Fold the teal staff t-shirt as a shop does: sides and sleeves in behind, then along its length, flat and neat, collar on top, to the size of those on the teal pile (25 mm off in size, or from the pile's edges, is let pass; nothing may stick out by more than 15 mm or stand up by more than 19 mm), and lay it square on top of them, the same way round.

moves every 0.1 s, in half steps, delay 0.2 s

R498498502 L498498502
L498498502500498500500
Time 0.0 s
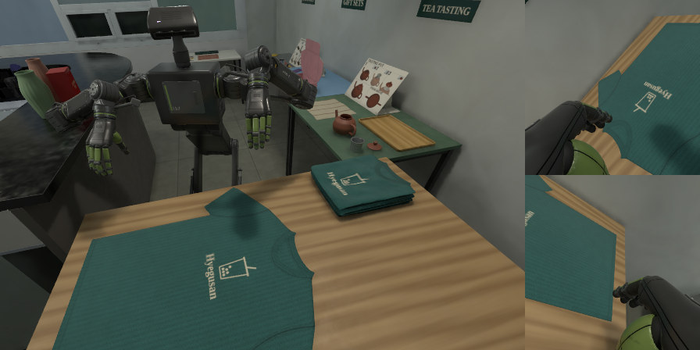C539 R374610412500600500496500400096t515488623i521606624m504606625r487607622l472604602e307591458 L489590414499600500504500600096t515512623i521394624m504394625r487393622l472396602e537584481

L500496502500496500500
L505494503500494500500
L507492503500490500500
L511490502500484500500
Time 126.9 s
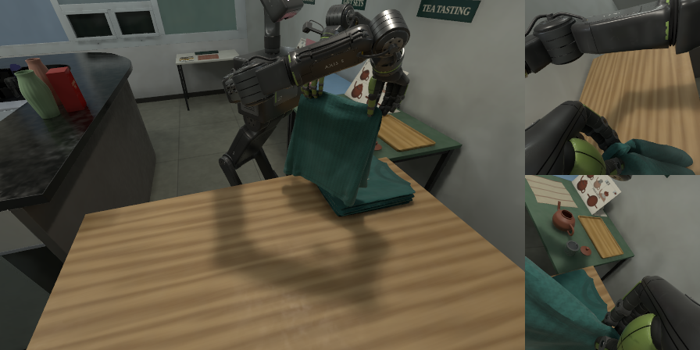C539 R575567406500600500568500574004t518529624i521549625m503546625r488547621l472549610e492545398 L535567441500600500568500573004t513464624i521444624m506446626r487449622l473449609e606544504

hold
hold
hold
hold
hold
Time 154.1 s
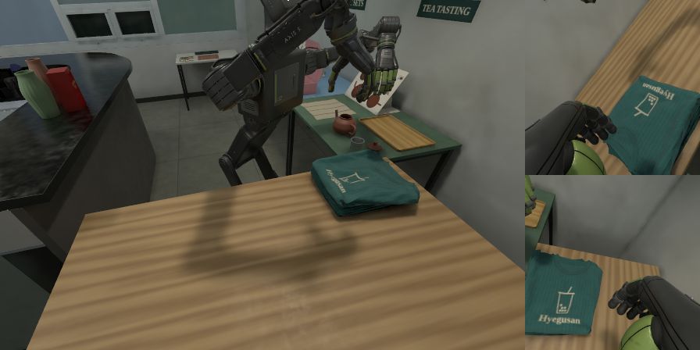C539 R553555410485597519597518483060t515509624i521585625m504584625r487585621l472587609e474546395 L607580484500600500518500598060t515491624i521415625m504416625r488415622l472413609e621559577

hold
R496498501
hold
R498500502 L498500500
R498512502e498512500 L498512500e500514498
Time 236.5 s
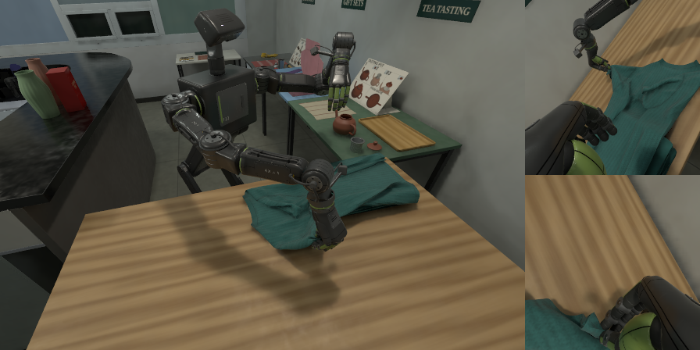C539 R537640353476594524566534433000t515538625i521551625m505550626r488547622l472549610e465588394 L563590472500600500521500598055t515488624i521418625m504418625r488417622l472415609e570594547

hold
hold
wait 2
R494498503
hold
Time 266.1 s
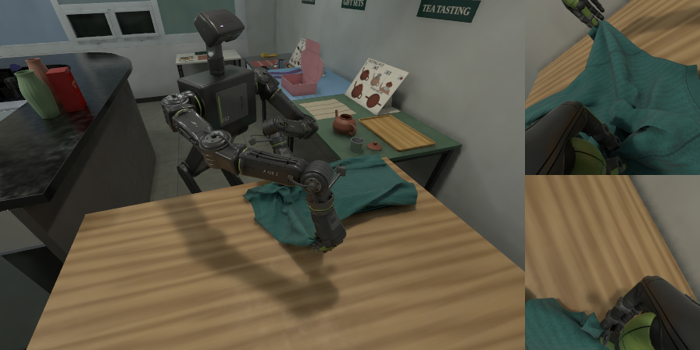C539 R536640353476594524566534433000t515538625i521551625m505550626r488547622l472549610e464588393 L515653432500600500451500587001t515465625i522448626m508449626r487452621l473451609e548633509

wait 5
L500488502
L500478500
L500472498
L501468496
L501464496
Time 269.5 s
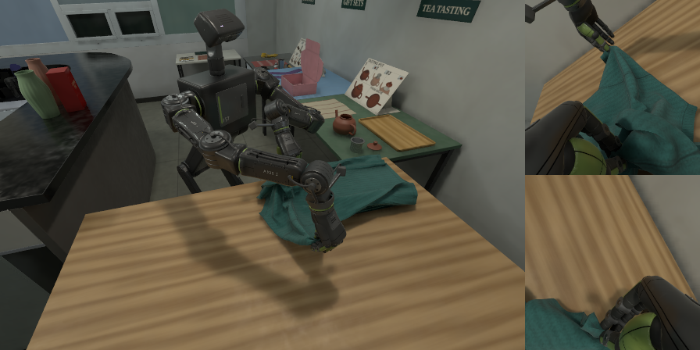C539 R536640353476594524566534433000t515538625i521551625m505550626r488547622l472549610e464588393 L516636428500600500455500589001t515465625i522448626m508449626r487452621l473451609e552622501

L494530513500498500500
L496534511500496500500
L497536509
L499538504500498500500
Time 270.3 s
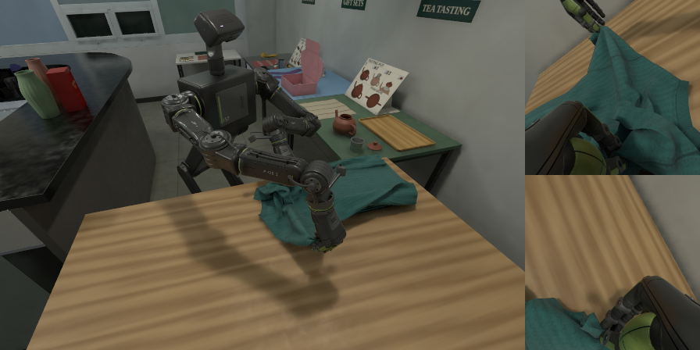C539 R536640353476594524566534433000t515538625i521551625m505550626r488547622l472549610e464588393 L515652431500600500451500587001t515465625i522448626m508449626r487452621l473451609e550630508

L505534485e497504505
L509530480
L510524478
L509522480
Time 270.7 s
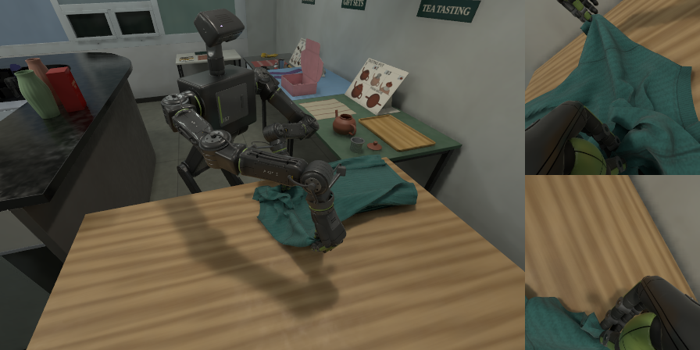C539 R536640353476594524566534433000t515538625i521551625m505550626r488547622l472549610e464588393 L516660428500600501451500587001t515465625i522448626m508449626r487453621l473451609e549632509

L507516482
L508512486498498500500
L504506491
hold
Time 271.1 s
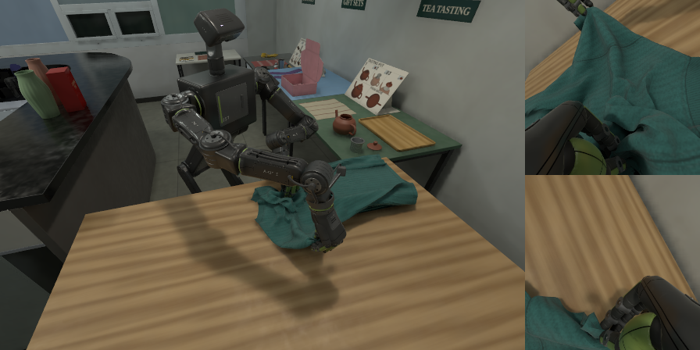C539 R536640353476594524566534433000t515538625i521551625m505550626r488547622l472549610e464588393 L518665423500600500451500587001t515465625i522448626m508449626r487453621l473451609e548633508

hold
hold
L499500504t504463483
L497500507t502475490i498512495m497505497r500493502l498494501
L495500507t500501498i500489501m497487500r499483502l496480502
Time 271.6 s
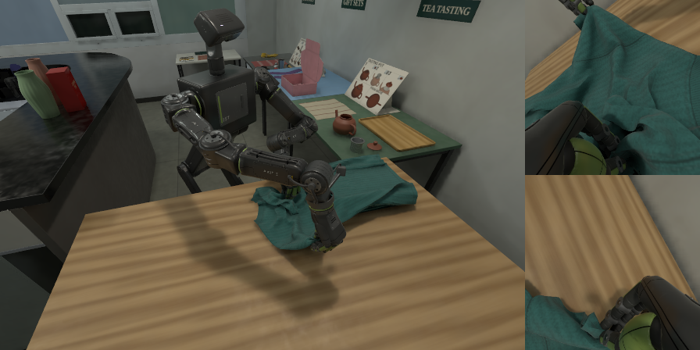C539 R536640353476594524566534433000t515538625i521551625m505550626r488547622l472549610e464588393 L519665423500600500450500587001t515465625i522448626m508449626r487453621l473451609e547633508

L495500507t500520500i499473500m499475500r500470501l500472501
L497498507t500527500i499474499m499470500r500473499l502472498
L497498507t500527500i499484498m499481499r501483499
L497498507t500519498i500492499m499493499r501493499
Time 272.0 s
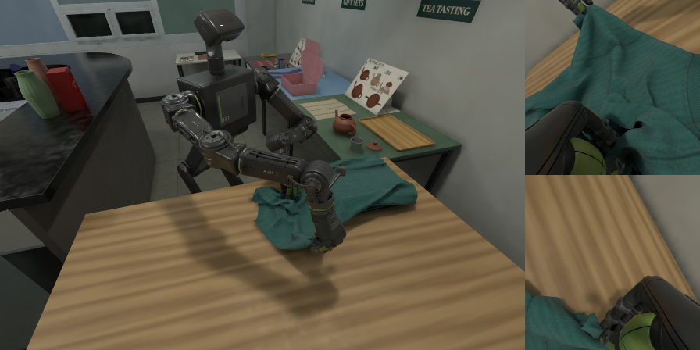C539 R536640353476594524566534433000t515538625i521551625m505550626r488547622l472549610e464588393 L518666424500600500450500587028t515473624i521431627m505431626r486430623l471428611e547633508

L497498507
L497498507
L495498507t500502500i500501500r500503500l500503500
L495498507t500489501i500506499m500502499r500506500l500506500
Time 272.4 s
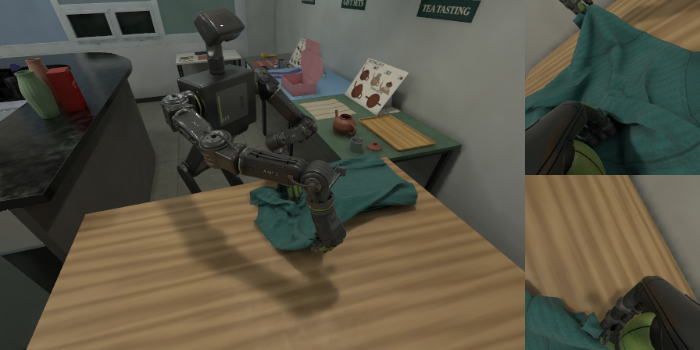C539 R536640353476594524566534433000t515538625i521551625m505550626r488547622l472549610e464588393 L517666425500600500450500587062t515496623i521419626m504418625r488418622l473416609e547634509

L495498507t501479500i500510499m500505499
L497498507t501474499i500512499m500506499l500504500
L497498507t501484498m500507499r500505500l500505500
L497498507t500494499i500506499m500507500r500509500l500509500
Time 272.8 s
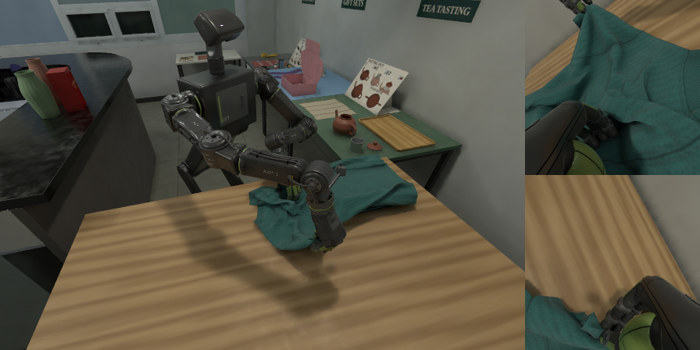C539 R536640353476594524566534433000t515538625i521551625m505550626r488547622l472549610e464588393 L517666426500600500450500587043t515482624i521426625m504422625r488424622l473421609e547634510

L495498507t500501500i500504500m500507500r500510500l500509500
L495498507t500503501r500508500l500507500
L497498507t500504502i500501501m500503501r500505500l500505500
L497498507r500503500l500504500
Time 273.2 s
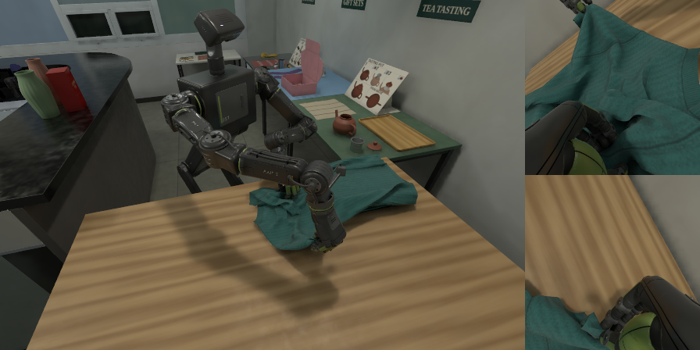C539 R536640353476594524566534433000t515538625i521551625m505550626r488547622l472549610e464588393 L516666427500600500450500587025t516473623i521434624m504430624r488433622l472431609e547634510

L495498507m500502501r500503500l500503500
L497490505502500500500i500502500m500503500r500503500l500503500
L498480502r500503500l500503500
L500472500502500502500t500499500i500502500m500502500r500503500l500503500
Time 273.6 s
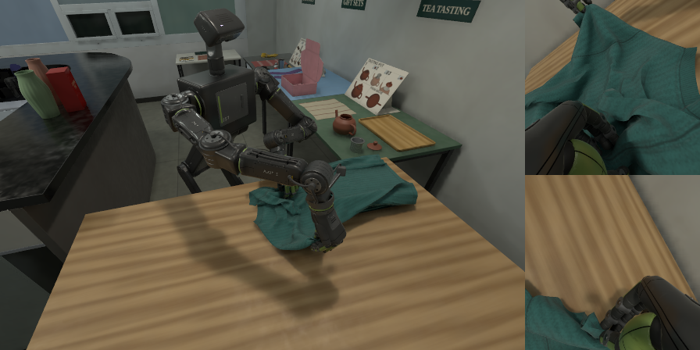C539 R536640353476594524566534433000t515538625i521551625m505550626r488547622l472549610e464588393 L515665428500600500450500587027t515476624i521435625m504433625r488438622l472436609e547634510

L502468500505500503500
L500466498507500503500i500501500m500501500r500502500e509478480
L500466498507500503500t499508500i500486500m500487500r500481500l500485501
L503464495507500505500t499513500i500481500m500483500l500478500
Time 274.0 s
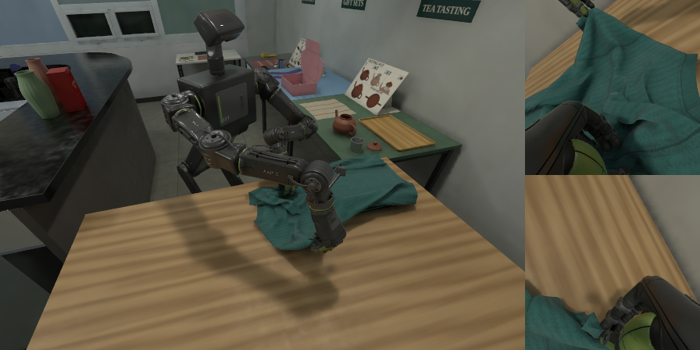C539 R536640353476594524566534433000t515538625i521551625m505550626r488547622l472549610e464588393 L516660428498600503450496587024t516475624i521437625m504435625r488441622l472439609e548631507

L503464491507500505500i500484500
L504466489507498503500r500491499l501490499e508468474
L506468489507496503500e516456475
L508470488507496505500l500498500e516452477
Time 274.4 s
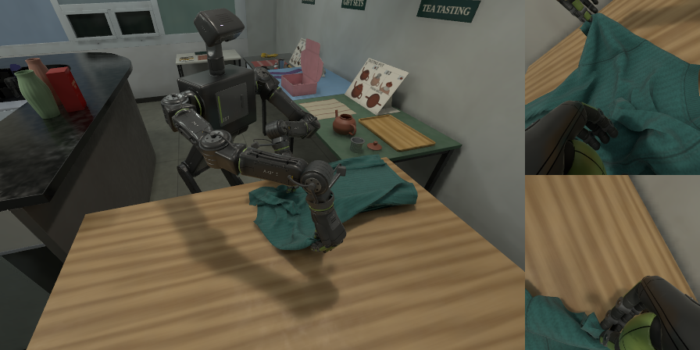C539 R536640353476594524566534433000t515538625i521551625m505550627r488547622l472549610e464588393 L516652426495600508450490586053t515487624i521419625m504419625r488422622l472418609e549626502

L508474486507496505500e515454479
L506476487505496503500e509462482
L504480491505496503500e506470487
L504488497
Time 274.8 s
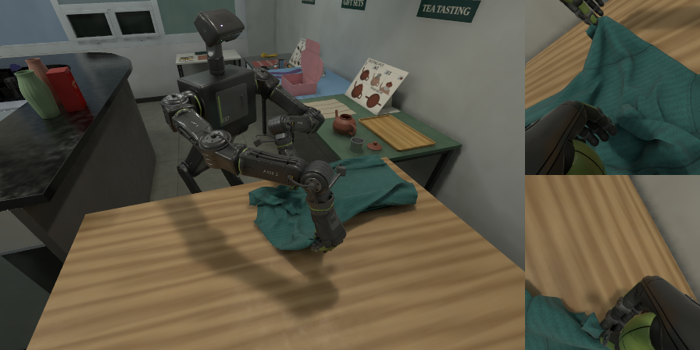C539 R536640353476594524566534433000t515538625i521551625m505550627r488547622l472549610e464588393 L518647423492599513448484584055t514488624i521418625m504418625r487418621l472415609e552616497

hold
hold
hold
hold
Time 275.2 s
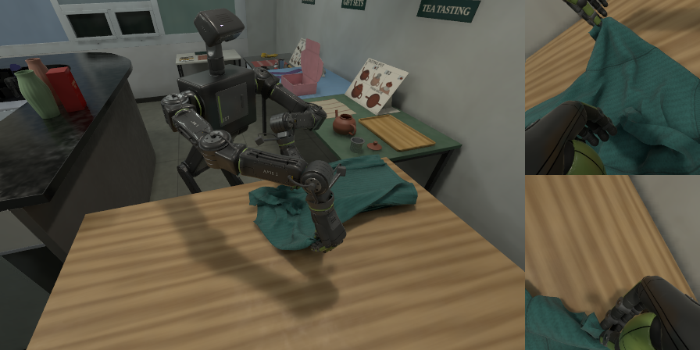C539 R536640353476594524566534433000t515538625i521551625m505550627r488547622l472549610e464588393 L518645422490598515447482583055t514488624i521418625m504418625r487418621l472415609e553614496

L500500502
hold
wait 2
L503498495502494502500e498490490
L506500487505490503500e497482484
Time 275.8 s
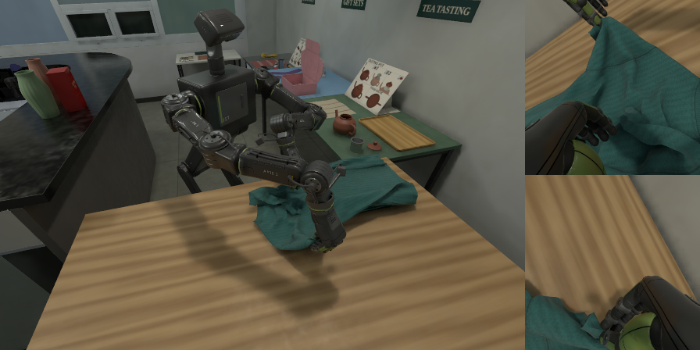C539 R536640353476594524566534433000t515538625i521551625m505550627r488547622l472549610e464588393 L518645422490598515447482583055t514488624i521418625m504418625r487418621l472415609e553614496

L507500481507488505500e495480481
L508502478507486507500e492482479
L508504478507486507500
L509506480507486507500
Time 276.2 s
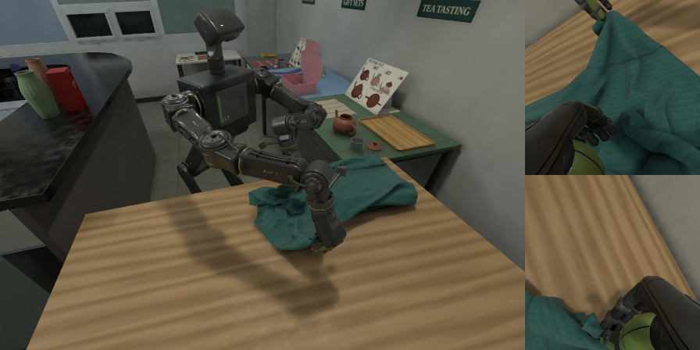C539 R536640353476594524566534433000t515538625i521551625m505550627r488547622l472549610e464588393 L520646418485597519440476577055t514488624i521418625m504418625r487418621l472415609e552610492

L507510482507488505500
L505512483505490503500
L505514485502490502500
L504516487500492500500
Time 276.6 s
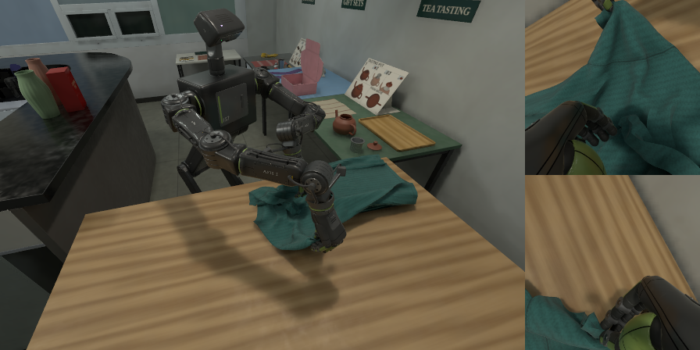C539 R536640353476594524566534433000t515538625i521551625m505550627r488547622l472549610e464588393 L522648413479595523435469569055t515488624i521418625m504418625r487418621l472415609e548610488

L500518490498494500500
L497520492498496500500
L497520492500496500500
L497516494
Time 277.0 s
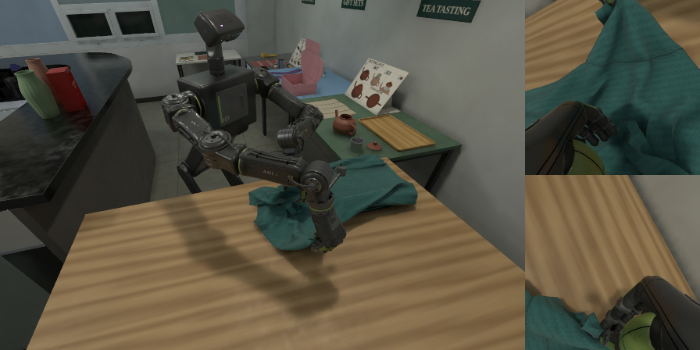C539 R536640353476594524566534433000t515538625i521551625m505550627r488547622l472549610e464588393 L522653410478595521432469566055t515488624i521418625m504418625r487418621l472415609e546612486

L498508498
hold
hold
hold
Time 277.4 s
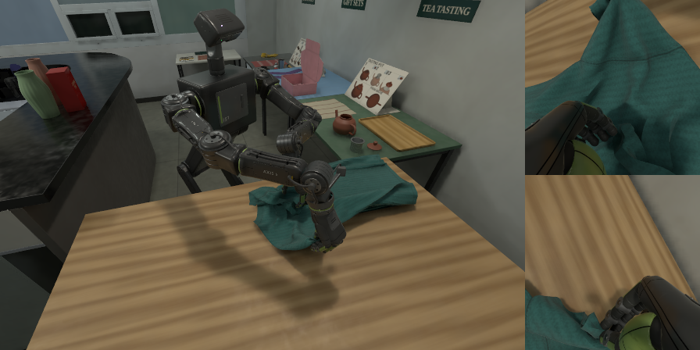C539 R536640353476594524566534433000t515538625i521551625m505550627r488547622l472549610e464588393 L521655409478595522431469565055t515488624i521418625m504418625r487418621l472415609e545613486

L499504504
L499510504
L499514504
L500516502
L500514502
L498512502
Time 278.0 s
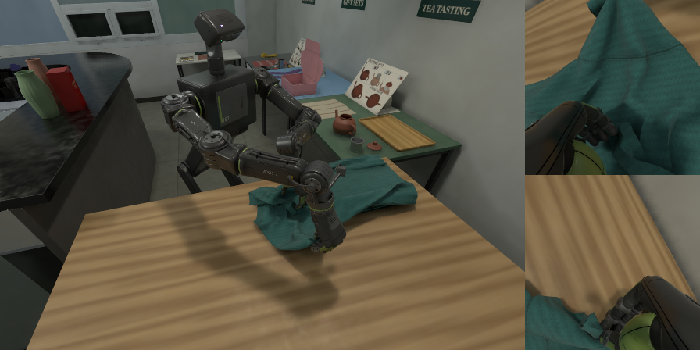C539 R536640353476594524566534433000t515538625i521551625m505550627r488547622l472549610e464588393 L521658409477595522431469565055t515488624i521418625m504418625r487418621l472415609e545614486

L499506504
hold
hold
L497498505
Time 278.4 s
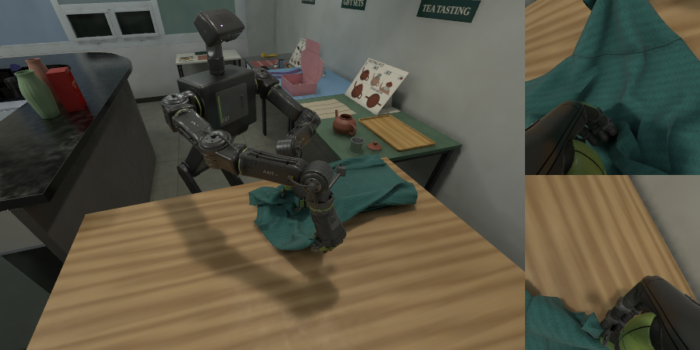C539 R536640353476594524566534433000t515538625i521551625m505550627r488547622l472549610e464588393 L521660409478595522431469565055t515488624i521418625m504418625r487418621l472415609e544615487

L494498509
L492500512
L490500514
L489498516
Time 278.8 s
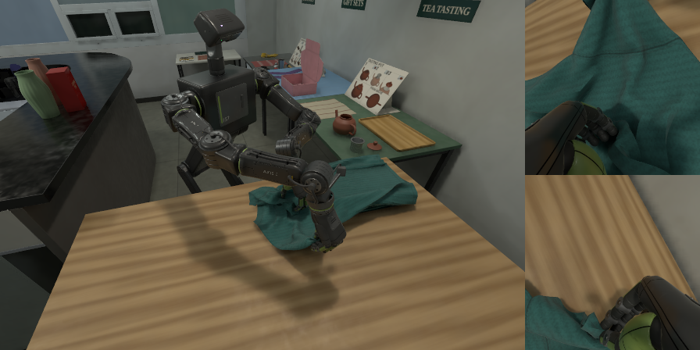C539 R536640353476594524566534433000t515538625i521551625m505550627r488547622l472549610e464588393 L520660410478595521431469565055t515488624i521418625m504418625r487418621l472415609e545616487

L489498516
L487500517
L487500517
L487500517e505498503
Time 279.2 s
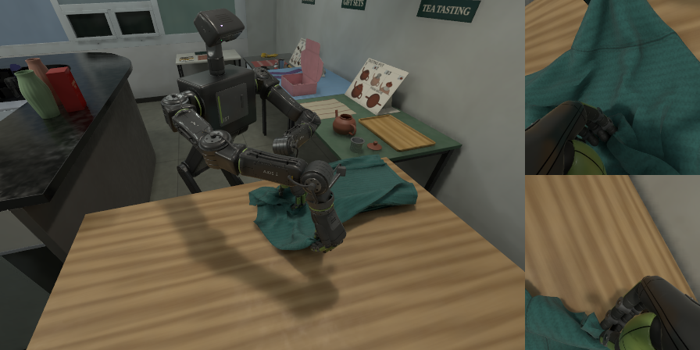C539 R536640353476594524566534433000t515538625i521551625m505550627r488547622l472549610e464588393 L518661413478595521431469565055t515488624i521418625m504418625r487418621l472415609e545617489

L486500515
L488498514
L490500514
L492500512
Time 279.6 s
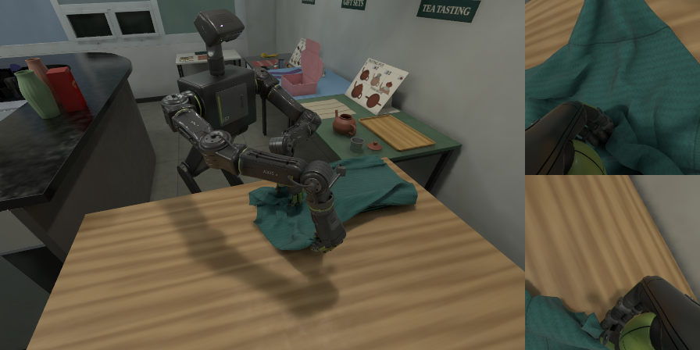C539 R536640353476594524566534433000t515538625i521551625m505550627r488547622l472549610e464588393 L515661416478595521431469565055t515488624i521418625m504418625r487418621l472415609e546617489

L492500510
L495498507
hold
hold
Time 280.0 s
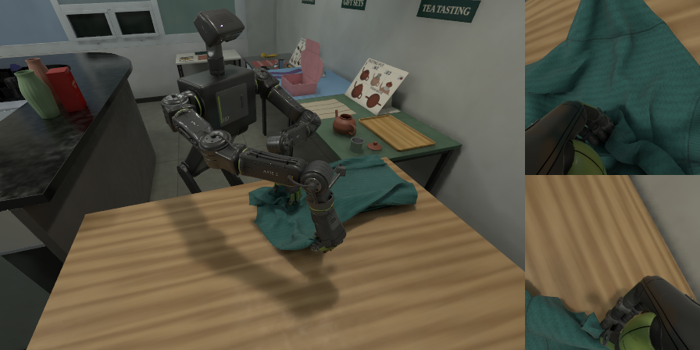C539 R536640353476594524566534433000t515538625i521551625m505550627r488547622l472549610e464588393 L513661418477595521431469565055t515488624i521418625m504418625r487418621l472415609e546618490

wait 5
L497498507
L494498511
L492498514500502500500
L491498516
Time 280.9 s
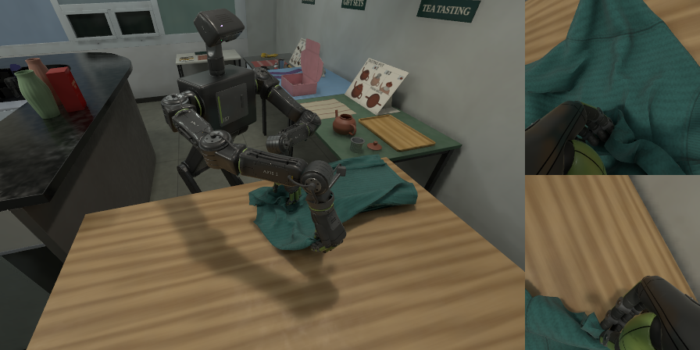C539 R536640353476594524566534433000t515538625i521551625m505550627r488547622l472549610e464588393 L513661419477595522431469565055t515488624i521418625m504418625r487418621l472415609e546619490

L489500516500504500500
L489500518
L489498518500504500500
L489500518
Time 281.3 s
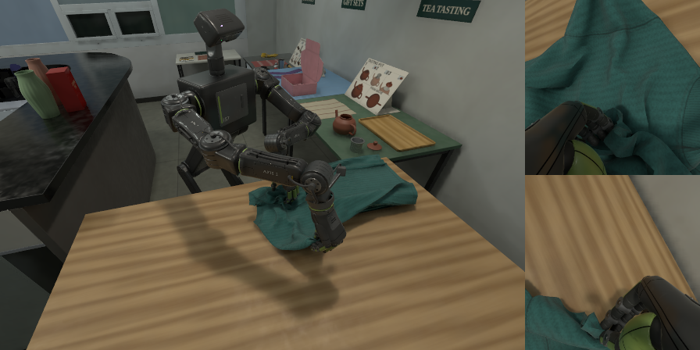C539 R536640353476594524566534433000t515538625i521551625m505550627r488547622l472549610e464588393 L511661422478595522432469567055t515488624i521418625m504418625r487418621l472415609e547620492

L487500519500502500500
L487500519500504500500
L489498518
L491498516500502500500
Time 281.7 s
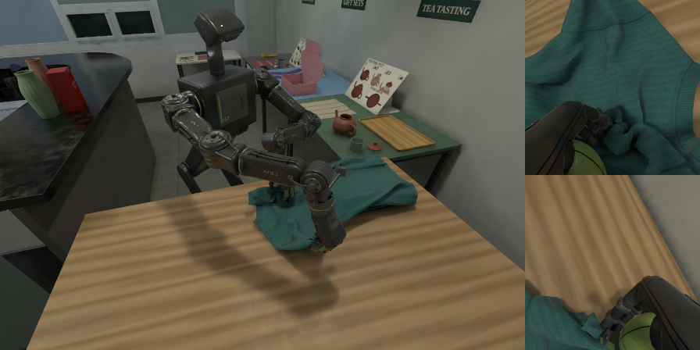C539 R536640353476594524566534433000t515538625i521551625m505550627r488547622l472549610e464588393 L508662425479595522434469568055t515488624i521418625m504418625r487418621l472415609e547621493

L492498514500502500500e507494503
L494500511e509488503
L497498507500502500500e506492501
Le502498500
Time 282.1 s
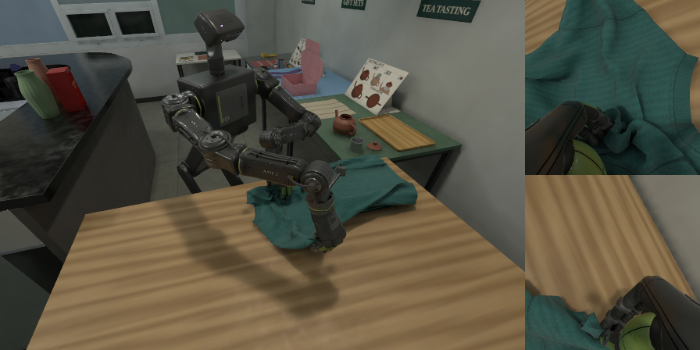C539 R536640353476594524566534433000t515538625i521551625m505550627r488547622l472549610e464588393 L506662428479595523435469570055t515488624i521418625m504418625r487418621l472415609e548620494

hold
hold
L498498502
hold
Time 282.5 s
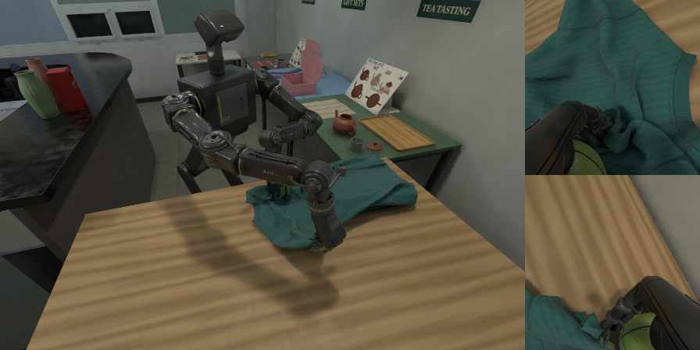C539 R536640353476594524566534433000t515538625i521551625m505550627r488547622l472549610e464588393 L506662428479595523435469570055t515488624i521418625m504418625r487418621l472415609e548620494

hold
Li501501501
hold
L498490502498502500500
L499478504498504498500i500501500
L501470506495506497500e514470498
L501468506495508497500i499500499e520458498
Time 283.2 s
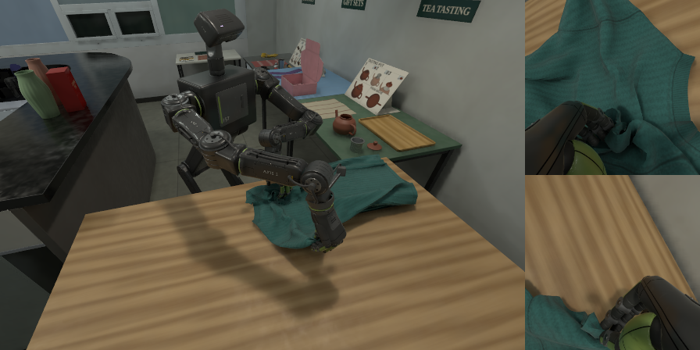C539 R536640353476594524566534433000t515538625i521551625m505550627r488547622l472549610e464588393 L506660429480595522436470571055t514488624i522418626m504418625r487418621l472415609e549619494

L503466508495508497500e516464499
L503464508495510495500
L503462508495514495500
L506462509493516495500
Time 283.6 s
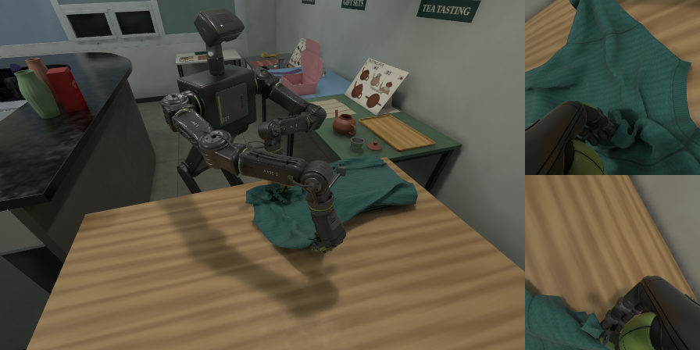C539 R536640353476594524566534433000t515538625i521551625m505550627r488547622l472549610e464588393 L507653429485597520440475576055t514488624i521419625m504418625r487418621l472415609e552611494

L508464511493518495500
L510464512493520495500
L512466512493522497500
L515468514491524497500
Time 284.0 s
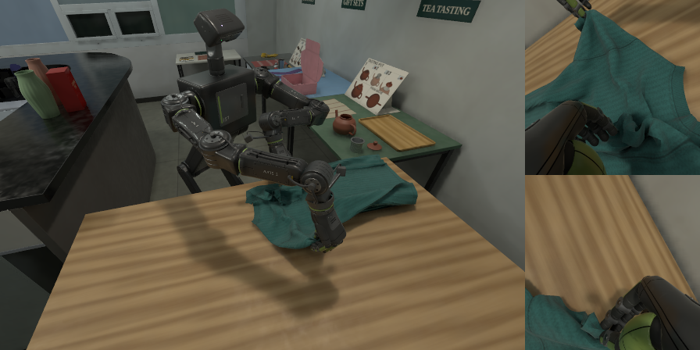C539 R536640353476594524566534433000t515538625i521551625m505550627r488547622l472549610e464588393 L509645431491598516451481585055t515488624i521419625m504418625r487418621l472415609e556607497

L515470514491524497500
L517474513493524497500
L517476513493524497500
L517478513491522497500
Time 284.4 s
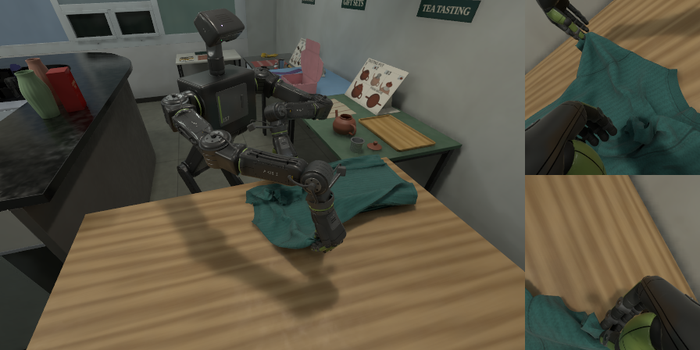C539 R536640353476594524566534433000t515538625i521551625m505550627r488547622l472549610e464588393 L512639433496599512467487593055t515488624i521419625m504418625r487418621l472415609e561604503

L514482512494520499500
L512484510496518499500
L505490507496510499500e505508517
L501496504
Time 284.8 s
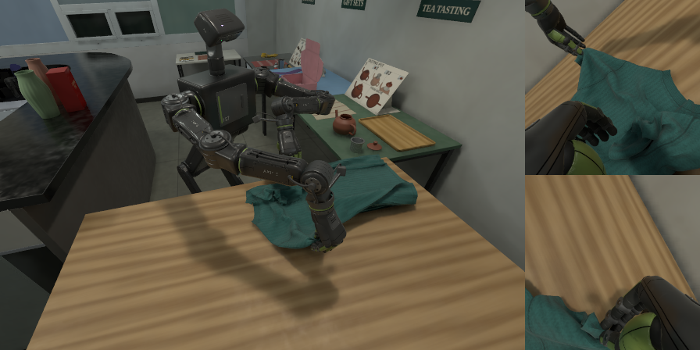C539 R536640353476594524566534433000t515538625i521551625m505550627r488547622l472549610e464588393 L516635435499600507482493598055t515488624i521419625m504418625r487418621l472415609e564603510

L498498502500500500500
hold
hold
R499498506498506498500 L501496504
R502498512495512495500 L503494508500502500500
